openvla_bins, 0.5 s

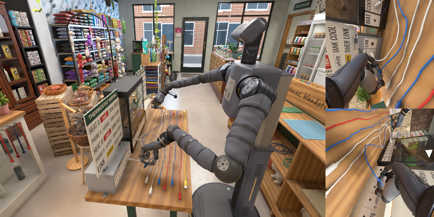R -72 -7 1384, -63 67 39, -12 41 -90, 1, tips 18 35 106, 19 57 108, 6 45 62, -10 44 56, -22 42 51. L -84 288 825, -24 95 -21, 92 16 -36, 2, tips 18 -35 106, 18 -57 108, 7 -45 63, -10 -43 56, -22 -42 51. Base. Camera 1526, 0 -91 -41

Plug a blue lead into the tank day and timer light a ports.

128 127 128 128 126 129 0 128 128 128 128 128 128 128 128 128 128 128 128 128 128 128 133 91 190 127 186 155 0 128 128 128 128 128 128 128 128 128 128 128 128 128 128 128 128 128 128
